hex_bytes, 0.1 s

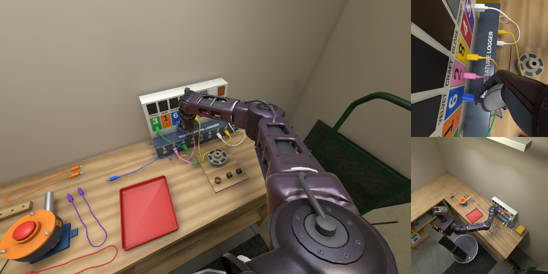R -110 505 574, -72 61 32, 67 73 13, 0, tips 10 37 103, 13 48 106, 6 37 55, -9 35 49, -18 34 44. Base. Head -37 46. Camera 639, 1 71 70, 100 -1 0

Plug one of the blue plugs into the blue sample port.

7F18087EB800800800FE98008008008008008008008008008008008008057FC810800800800800800
